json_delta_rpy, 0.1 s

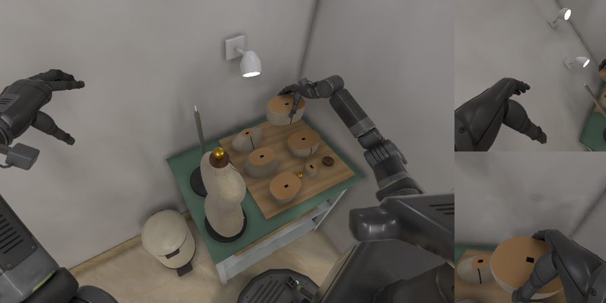R 550 -557 928, 29 36 -88, 82 -57 4, 96, tips 16 -22 118, 21 110 122, 3 111 123, -13 112 119, -33 121 89. L 644 143 1317, 33 -47 -82, -47 67 -57, 96, tips 15 12 123, 21 -106 124, 4 -106 125, -13 -107 122, -28 -104 102. Base. Camera 164 170 1640, 44 -41 -80, -72 -70 -3

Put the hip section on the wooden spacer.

{"right": {"position": {"x": -5.7, "y": 14.2, "z": 19.5}, "rotation": {"roll": -0.1, "pitch": -0.1, "yaw": 0.6}}}
